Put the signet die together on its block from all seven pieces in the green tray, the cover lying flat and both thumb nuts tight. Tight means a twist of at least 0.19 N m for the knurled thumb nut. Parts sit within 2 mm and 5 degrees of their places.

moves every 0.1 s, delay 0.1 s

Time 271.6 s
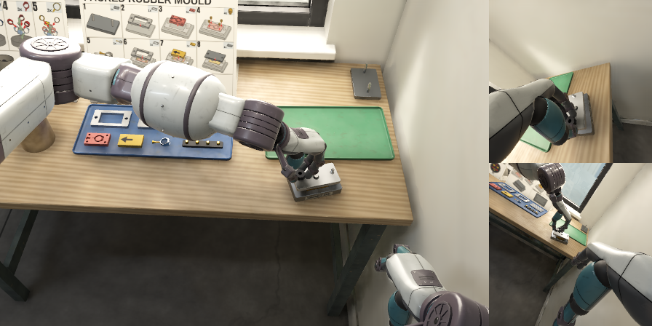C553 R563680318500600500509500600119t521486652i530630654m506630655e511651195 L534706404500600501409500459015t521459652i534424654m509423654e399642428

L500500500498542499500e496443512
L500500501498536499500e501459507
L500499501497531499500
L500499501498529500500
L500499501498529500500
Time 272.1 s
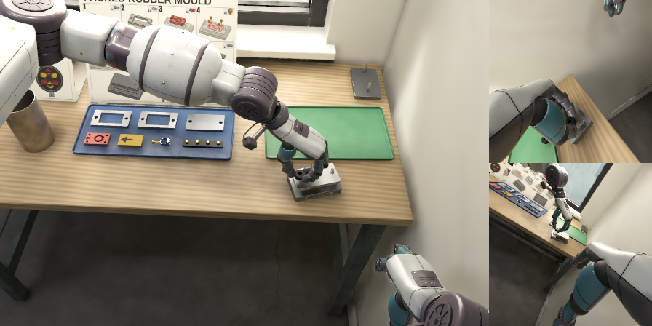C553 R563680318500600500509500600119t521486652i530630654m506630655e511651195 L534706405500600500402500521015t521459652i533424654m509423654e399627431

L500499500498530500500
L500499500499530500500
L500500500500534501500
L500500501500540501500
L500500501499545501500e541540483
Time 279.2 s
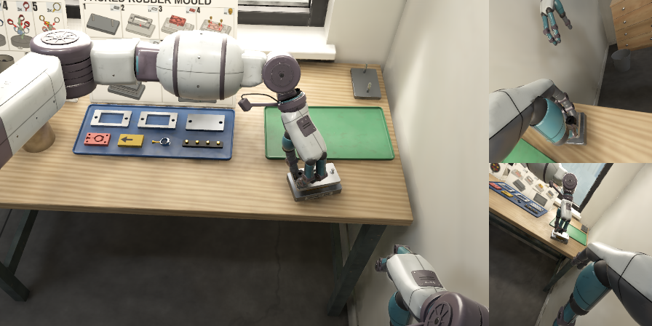C553 R563680318500600500509500600119t521486652i530630654m506630655e511651195 L534707405501600500450501587015t522459652i534424654m508424654e415649424

L501499499501550502500
L501499499501546502500t500494499i499504500m500503499
L501498499501537502500t501499500i500499500m500501500
L500498499501524502500t501500500m500499500
L500499499501511502500t501500500i500498500
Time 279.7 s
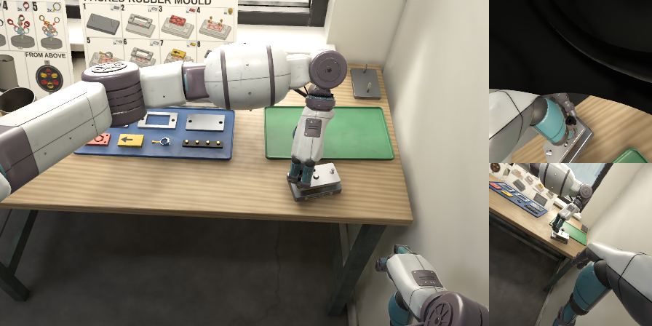C553 R563680318500600500509500600119t521486652i530630654m506630655e511651195 L535706405501600499524501597016t522461653i534424654m508424654e437655415

Lt500500499m500498500
Lt500500499i500498500m500498500
Lt500503499i500496500m500496500
Li500497500
hold
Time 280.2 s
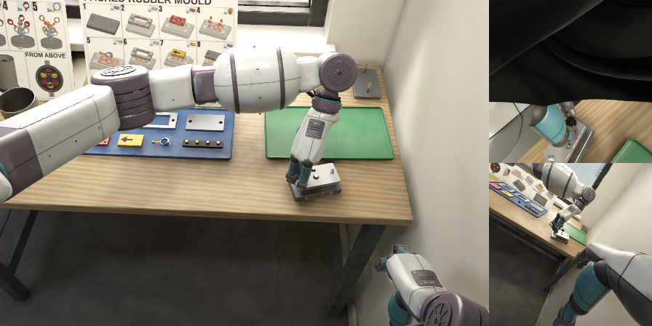C553 R563680318500600500509500600119t521486652i530630654m506630655e511651195 L535706405500600500530500596023t522463652i534420654m508420654e438655414

L500500500501496500500i500499500m500498500
L500500501501487500500t500501501i500499500
L499500501500475500500t499502501e474495513
L499500501500462499500i500499500m501499500
L498500501500453499500
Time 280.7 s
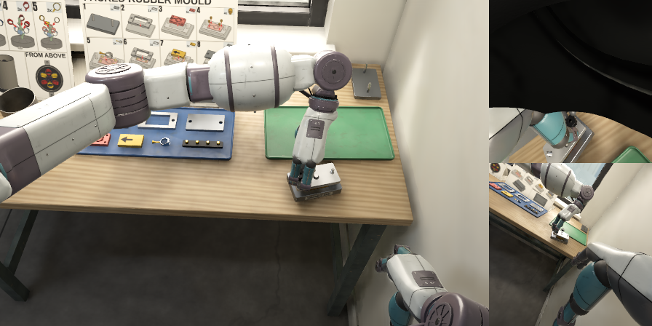C553 R563681318500600500509500600119t521486652i530630654m506630655e511652195 L535707405499600501497499600028t521466653i534418654m508418654e429654419

L498498501499450498500
L498498500499451498500
L499499500499453498500
L500499499500456498500e460454518
L500499499500461497500
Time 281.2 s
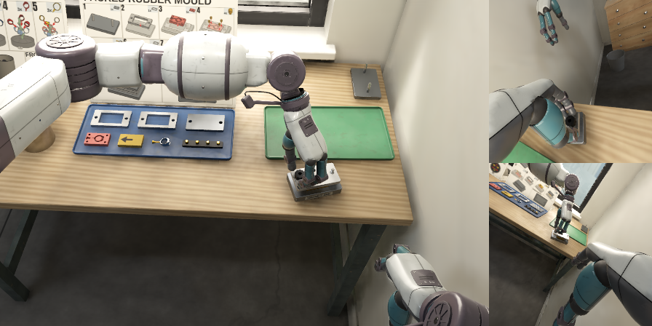C553 R563680318500600500509500600119t521486652i530630654m506630655e511652195 L534706405498600500428499569028t521466653i534418654m509417654e405640428

L500499499500466497500
L499500499499469498500
L500500499499470498500
L500500499500471499500e493488502
L500500498501471499500e494508499
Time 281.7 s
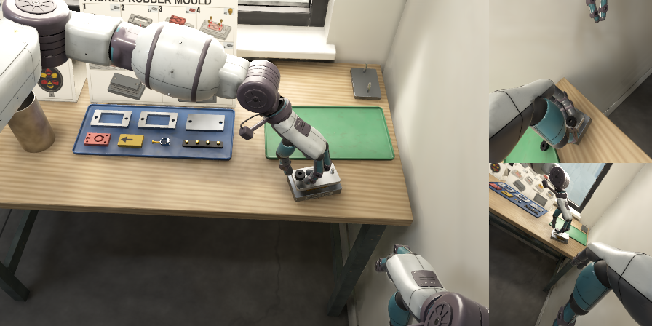C553 R563680318500600500509500600119t521486652i530630654m506630655e511652195 L534706405500600499401500517028t521466653i534418654m509417654e399626432

L500501498501467499500e493531495
L499502499501462499500e496547491
L500500500501457499500
L501500500501453500500
L501500499502450500500t500498500i500502500m500502500
